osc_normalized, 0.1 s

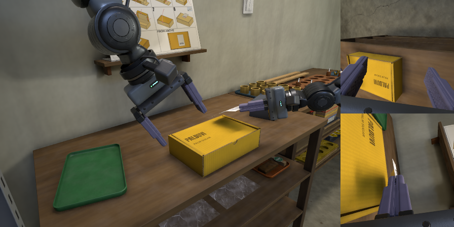R 184 141 140, 60 77 -21, 25 6 97, 0. L 21 432 215, 0 -50 -87, 0 87 -50, 94. Base. Camera -347 581 390, 88 -31 -36, -35 -93 -7

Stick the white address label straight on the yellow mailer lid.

[-0.042, 0.129, -0.008, 0.004, -0.002, -0.024, 1.00, 0.000, 0.000, 0.000, 0.000, 0.000, 0.000, -1.00, 0.000, 0.000, 0.000]
